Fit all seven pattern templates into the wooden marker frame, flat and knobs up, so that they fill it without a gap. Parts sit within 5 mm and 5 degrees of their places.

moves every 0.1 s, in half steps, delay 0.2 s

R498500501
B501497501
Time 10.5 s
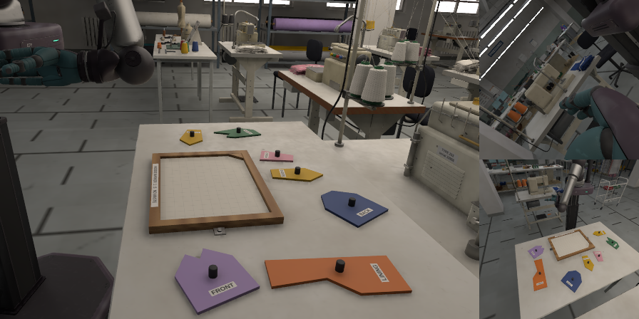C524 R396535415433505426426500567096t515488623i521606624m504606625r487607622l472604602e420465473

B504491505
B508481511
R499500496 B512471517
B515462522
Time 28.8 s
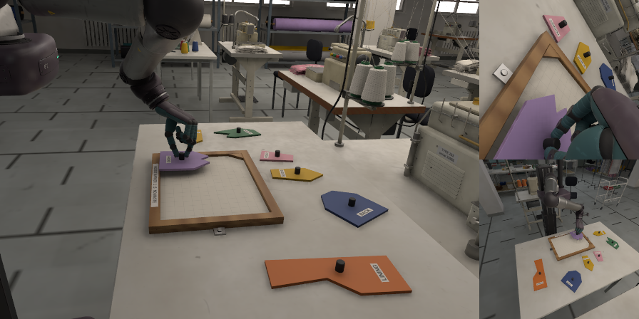C524 R469598470503595469599500511003t515533624i516557625m507544569r490540561l480539555e475508410

hold
R498500500500498500500
R500500502496494498500
R502502502
R502504502496494498500
R500508500
R498510500
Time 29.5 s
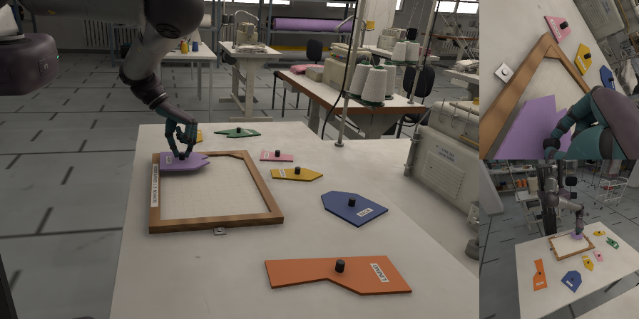C524 R469599471505594468599499513003t515533624i516557625m507544569r490540561l480539555e475508412

R498512500
R498512500
R498510500e498516500
R496508498e498514498
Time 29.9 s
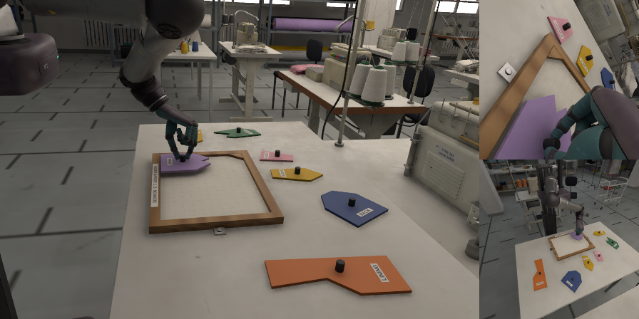C524 R470601471506594467599499514003t515533624i516557625m507544569r490540561l480539555e475509413

R496506498e498512500
R494504499
R494504499
hold
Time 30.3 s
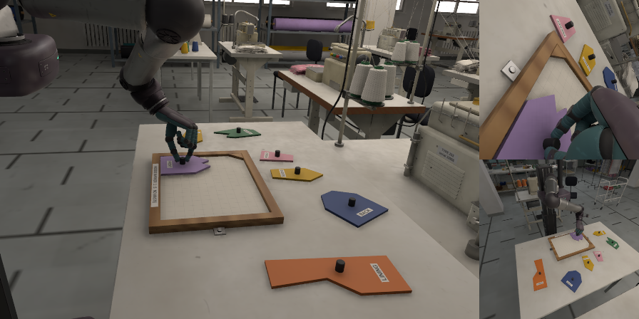C524 R469602471506594467599499514003t515533624i516557625m507544569r490540561l480539555e475510413

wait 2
Rt501505498i501494498l500499500
Rt500499500i500499500l500500499
Rt500498500i500502500l500501500
Rt500496500i500504500l500501500
R498500498t500494500i499507499m500500501r500500502l500500502
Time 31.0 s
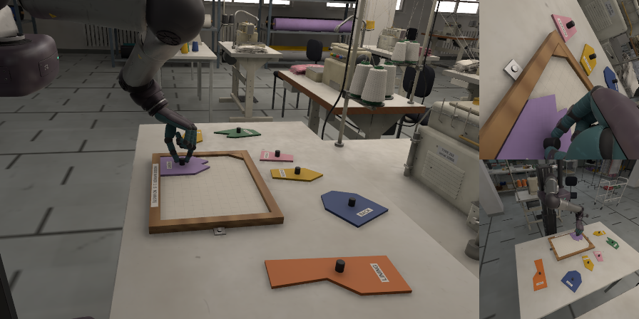C524 R469603471506594467599499514004t515532624i516559626m507544569r490540560l479538554e475511413

Rt500496501i499507500m500500502l500500503
Ri499505500r500500502
Ri500501500m500500502r500500502l500501503
Rm499500502r500500502l500500502
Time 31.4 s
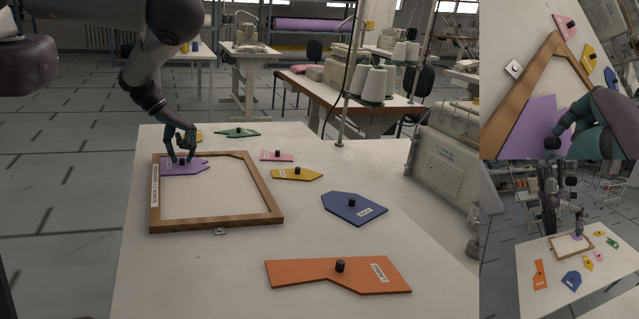C524 R469603471505594467599499515013t515527624i515566625m507544571r490540562l479539556e475511413

Rm499500502r500500502
Rm500500502r500500502l500500501
hold
Rm500500501
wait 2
R498482498t500496500i500505500
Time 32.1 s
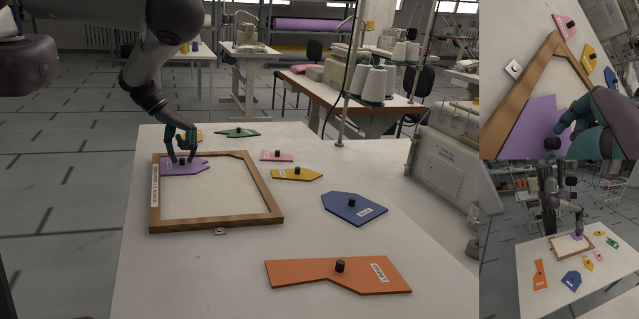C524 R469603471506594467599499514013t515527625i516566625m506544574r490540566l478539559e475511413

R498462502500500498500
R497438512503500492500
R495426528505500487500i499501500e504470523
R494428552513498477500e503482545
R492442572518496468500e503502567
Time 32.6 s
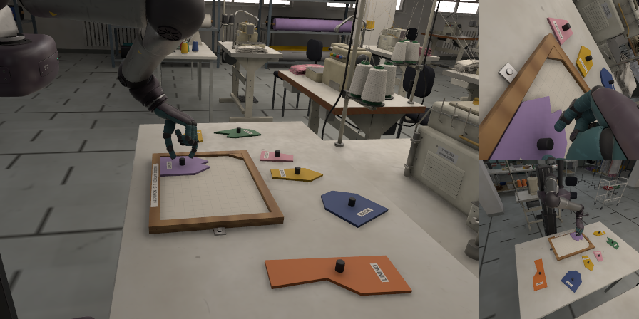C524 R469597472507594468599497514019t515523625i516571625m506544574r490540566l478539559e476507414

R493460586526496465500e502514575
R492474592534496467500e498524570
R494486592541496474500e496526558
R494494590544496483500e495528542
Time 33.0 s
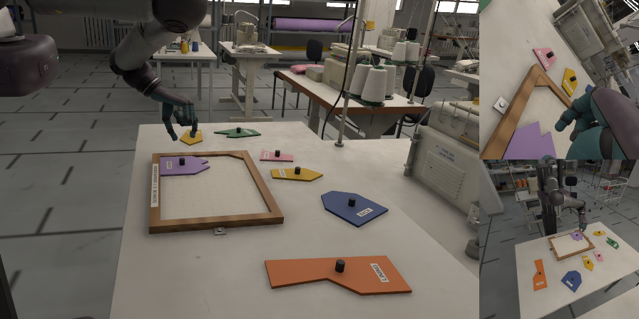C524 R469588484523595478597480515019t515523625i515571625m506544574r490540566l478539559e476508424

R494498590547496493500e495530524
R498498590548496501500e495530512
R498498590545496509500e496530500
R501500589544496517500
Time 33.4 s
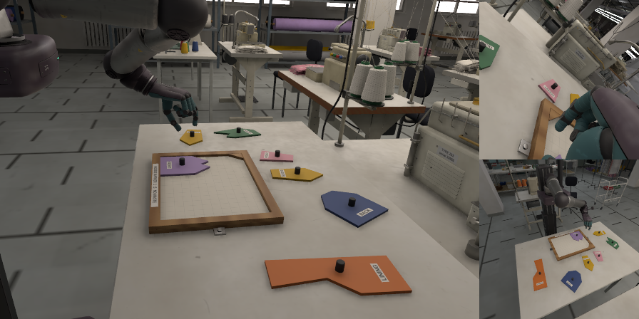C524 R468587499532595501594468510019t515523625i515571625m506544574r490540566l478539559e475512430

R502504589539496526500
R504510589535496534500
R505520587526496539500e494530495
R505530583518496538500e494534503
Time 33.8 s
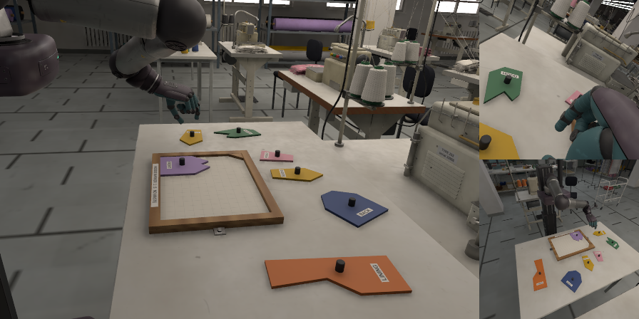C524 R468587515522595523597476505019t515523625i515571625m506544574r490540566l478539559e475516429

R503544567510496533500e491536511
R501552550507498525500e490536515
R499552530504498517500e491530513
R498544514e493524507
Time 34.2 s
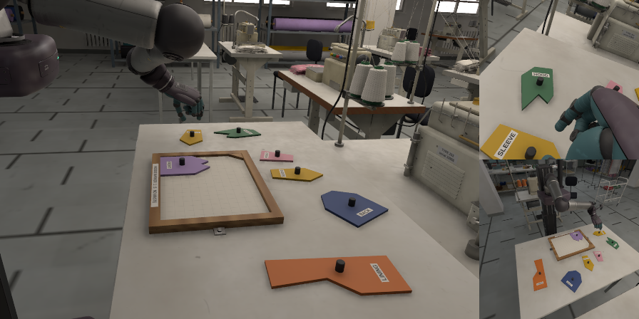C524 R469593528503595532600495506019t515523625i515571625m506544574r490540566l478539559e473522430

Re496514504
R498514498
hold
hold
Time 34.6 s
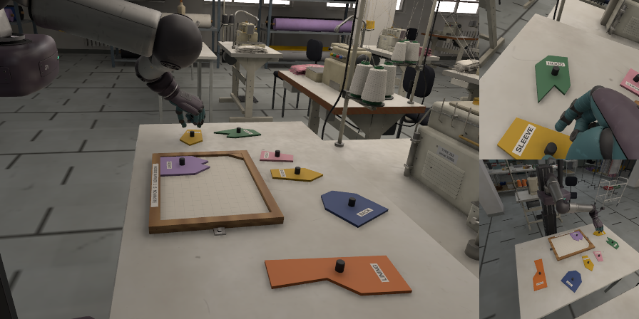C524 R468600531498594534600500506019t515523625i515571625m506544574r490540566l478539559e472525431

hold
hold
R500504498t500506500i500496500
R502510496
R502520496t500506500i500495500
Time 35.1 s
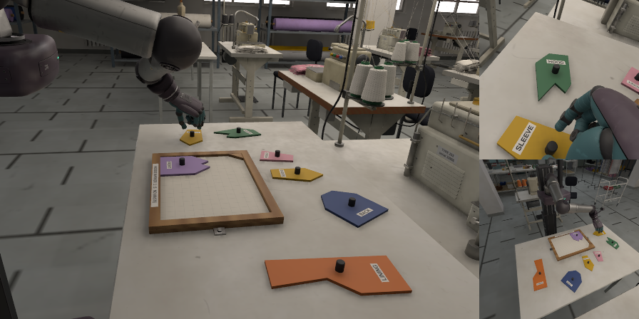C524 R468600531498594534600500506018t515524625i515570625m506544574r490540566l478539559e472525431

R502524496t500505500i500495500
R500524496t500504500i500495500
R500520498498500500500t500505500i500495500
R498512498t500505500i501495500
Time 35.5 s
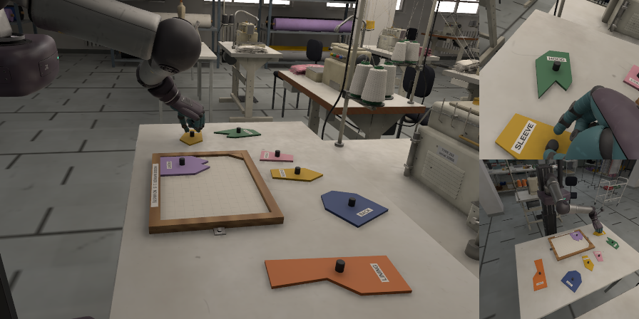C524 R469604531498594534600500506008t515531625i515564625m506544574r490540566l478539559e472526431

R498506498t500505500i501495500
Rt500501500i500499500
Rt500505498i500495498m500500499
Rt500509497i501491497m500500497r500500498l501500498
Rt501512496i502489496r500500497
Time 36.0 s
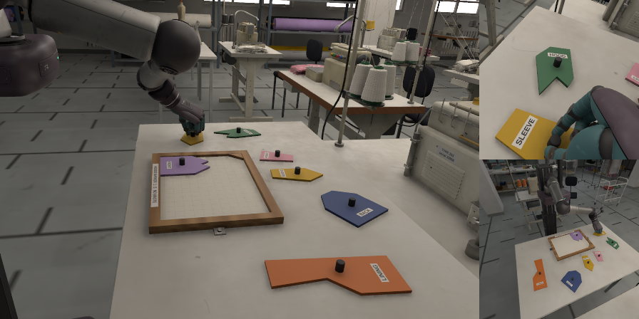C524 R469605531498594533600500506002t515535625i515561625m506544574r490540566l478539559e472527432

Rm500500497l501501497
Ri502489496m500500497r500500497
Rm500500497l501499499
Ri501489497l501499499
hold
Rl501499499
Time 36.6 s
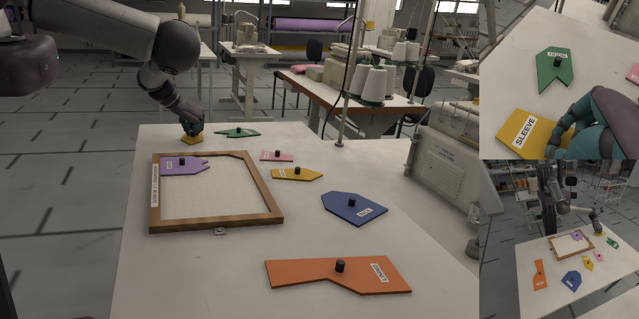C524 R469606531498594533600500506002t516535624i516560625m506544568r491540561l480539556e472527432

Rl501499499
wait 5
R498480498e501500494
R498458496
R501430490502506500500
R506410479502512500500
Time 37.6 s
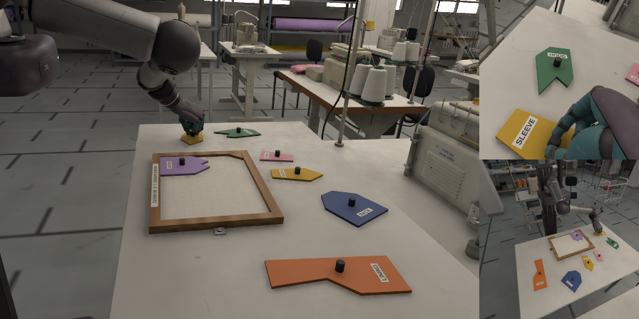C524 R469603531498594533600500507002t515535624i516560625m506544568r491540561l480538555e472527431

R515408455500524500500e513460469
R523418432500536500500e510470459
R527440414500546500500e505488456
R530462407500552500500e501500456
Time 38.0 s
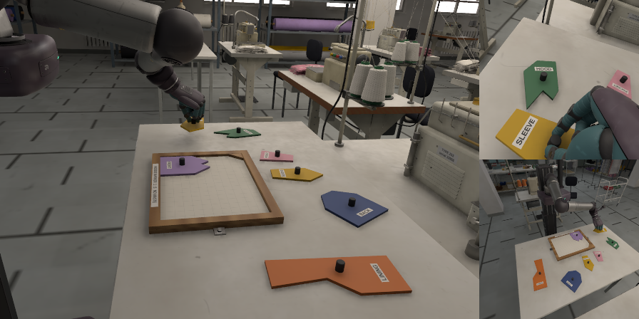C524 R471590525501594533600500496002t515535624i516560625m506544568r491540561l480538555e474521427

R532480405500552500500e497510457
R532492405500554500500
R532496405498554500500
R531498403498554500500
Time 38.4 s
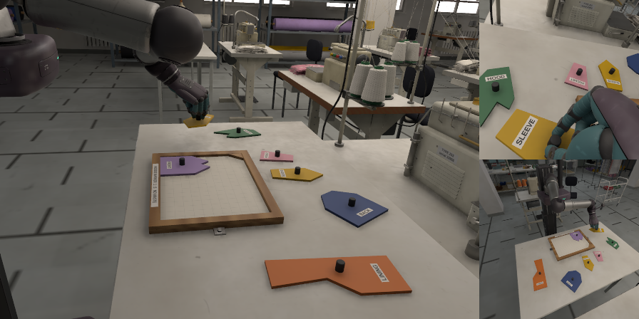C524 R477585511510594532595501468002t515535624i516560625m506544568r491540561l480538555e474521420

R532498405498554500500e493518457
R532500405500552498500
R532500405500552500500e494500459
R532500405500552500500e502470466
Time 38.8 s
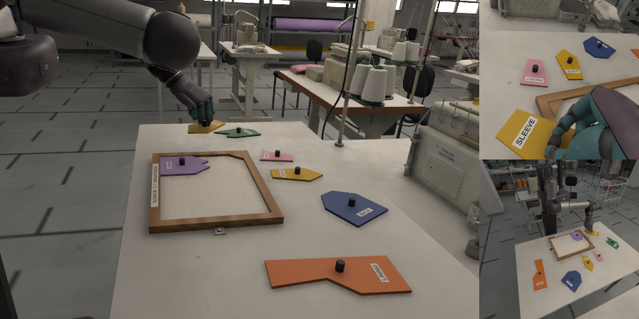C524 R482585496519594527581500442002t515535624i516560625m506544568r491540561l480538555e473524413

R532498405498554500500e509444473
R532498405498554500500e510432479
R532498407498554500500e509432477
R532502407500552500500e506428481
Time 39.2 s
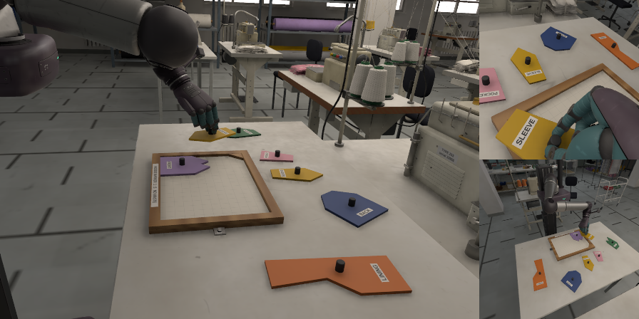C524 R488586481526594521561500421002t515535624i516560625m506544568r491540561l480538555e473517407

R532514411500550500500e505432488
R529528417500548500500e503448490
R523546434500538500500e500480498
R517558454500526500500
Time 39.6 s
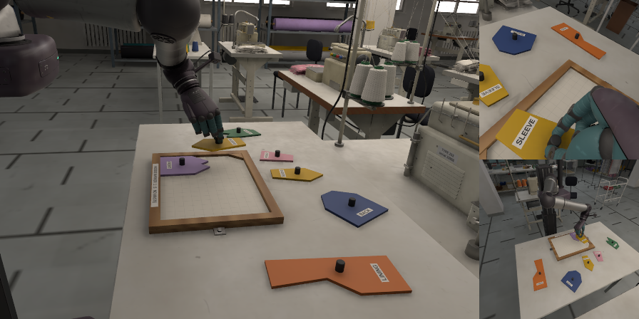C524 R493588467531594513537500407002t515535624i516560625m506544568r491540561l480538555e474507405

R509560473498514500500
R502550486
R498532496
hold
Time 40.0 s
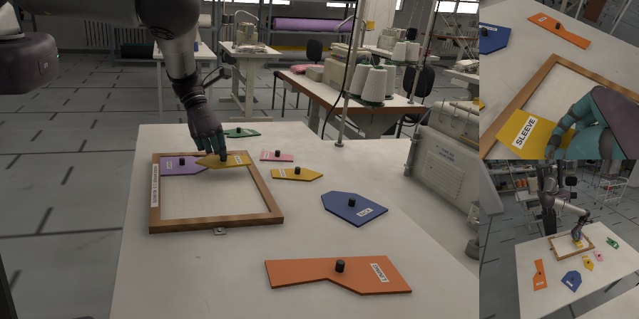C524 R496597461532594509526500404002t515535624i516560625m506544568r491540561l480538555e474509405

hold
hold
R498498498
hold
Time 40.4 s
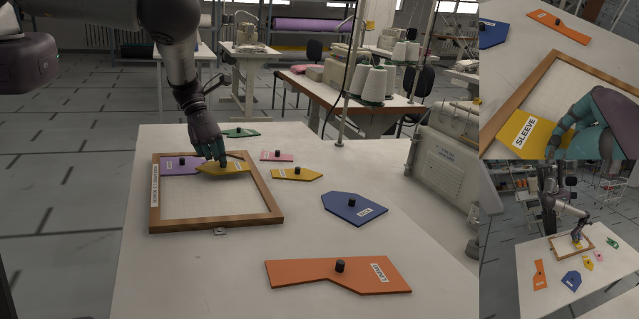C524 R496599460532594508526500403002t515535624i516560625m506544568r491540561l480538555e474510406

hold
R498502502
R498506504498500500500
R498510504
R498512502
R498512500
R498512500
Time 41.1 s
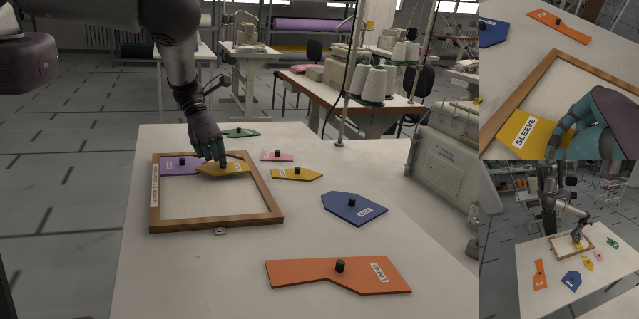C524 R496600461532594508526499403002t515535624i516560625m506544568r491540561l480538555e474511407

R498510500
R498508500
R498506502
R496504502
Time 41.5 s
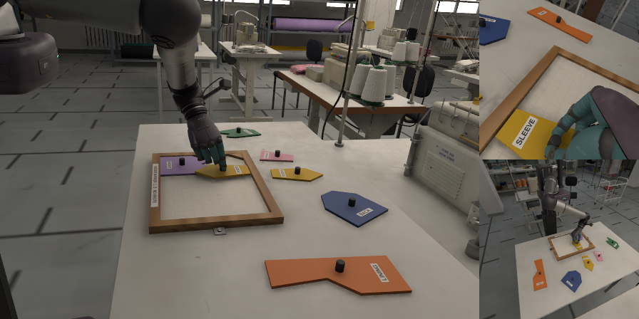C524 R496602461532594507526499404002t515535624i516560625m506544568r491540561l480538555e474512408

R496502502
hold
R498500500
hold
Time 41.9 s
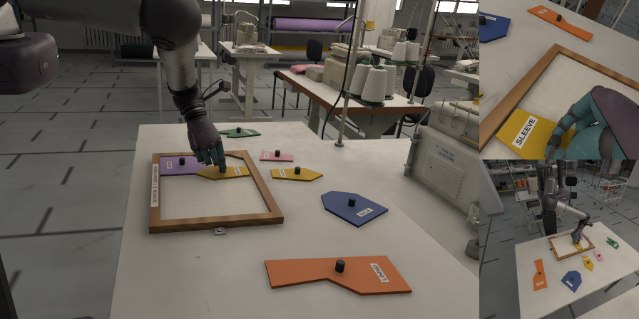C524 R495603462532594507526499404001t515535624i516560625m506544568r491540561l480538555e474512408

hold
Rt501506498i501494498l499500500
Rt499500500i500500501l500500499
Rt500498500i500502500l501500500
Rt500496500i500504500l501500500
Rt500493500i499506499m500500502r500500501l500500501
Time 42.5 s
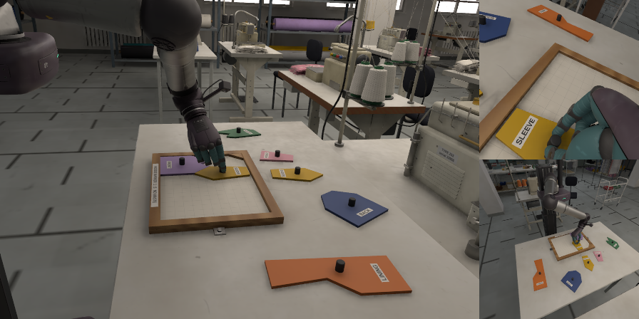C524 R495603462532594507526499404004t515534625i515562626m506544568r491540561l479538554e474512408

Rm500499503r500500502l500500502
Ri500502500m500499504r500501504
Rl500500502
Rm500500502r499500502
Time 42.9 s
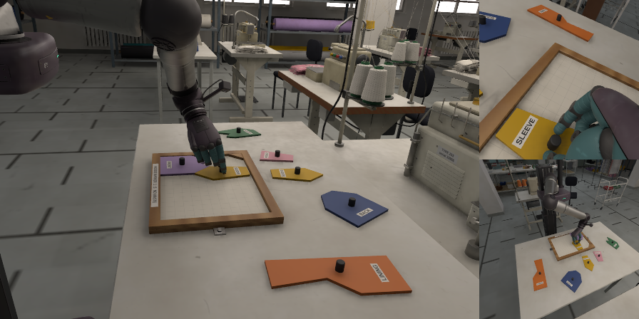C524 R495603462532594507526499404012t515527625i515567625m506543571r491540563l479538556e474512408

Rm500501502r499500502l500500501
Rl500500501
Rr500500501
Rl500501501
hold
Rl500501501
R498490500t500496500i500504500
R498472500
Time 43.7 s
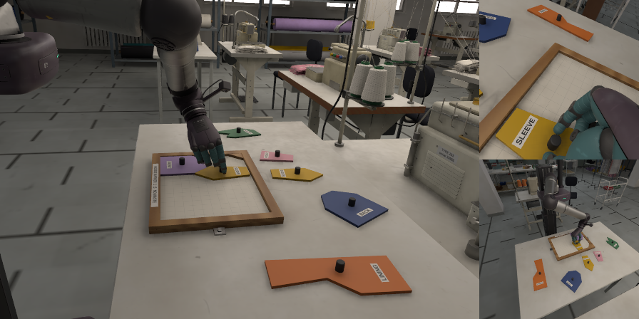C524 R495603462532594507526499404013t515527625i516566626m506544574r490540566l479539559e474512408

R504450496500496500500i499504500
R517428490500492498500e499454468
R541422478500482498500
R570430465502470498500
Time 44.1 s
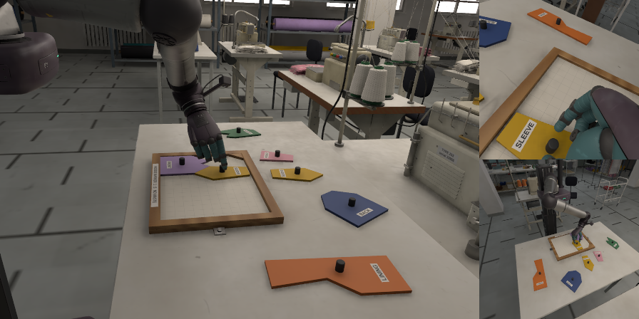C524 R496597461532594508528499404019t515523625i515570626m506544574r490540566l478539559e474508406

R593448454502460498500
R606468449500454498500
R610482446500450498500e472452425
R612492446500450498500
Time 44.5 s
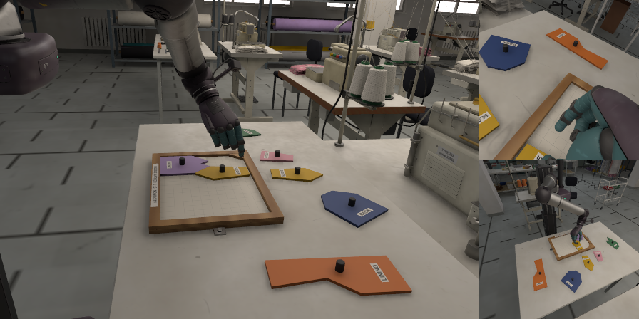C524 R509588456531594515545499411019t515523625i515571626m506544574r490540566l478539559e472497396

R612496446502450498500
R612496446502450498500
R612496446502450498500
R612498446502450498500e477492455
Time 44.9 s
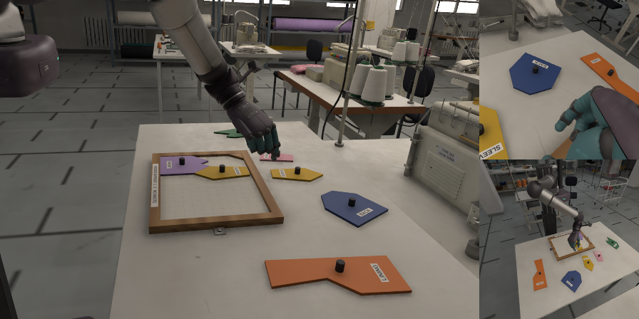C524 R527587448526594523567499426019t515523625i515571626m506544574r490540566l478539559e468492386

R614498446502450498500e482496466
R614498446502450498500e488504477
R614500448502450498500
R612502450504450498500
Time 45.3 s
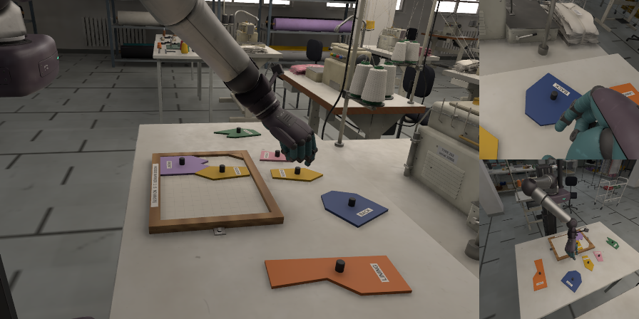C524 R545587440518594530585500447019t515523625i515571626m506544574r490540566l478539559e465490380

R604508453504454498500e515512526
R593512460504460498500e515530526
R582518467502468496500
R567528473502472496500
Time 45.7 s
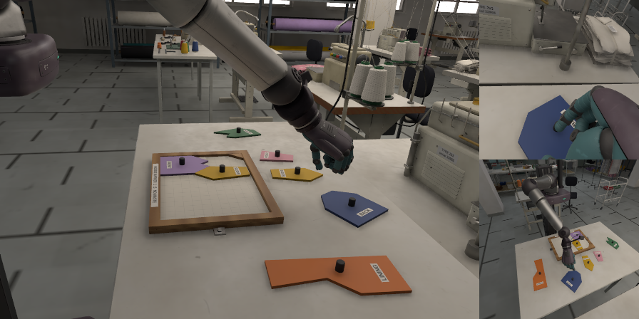C524 R561589432509593535596502471019t515523625i515571626m506544574r490540566l478539559e466492382

R553544478500478496500
R534554482500484498500
R517552490
R507540495
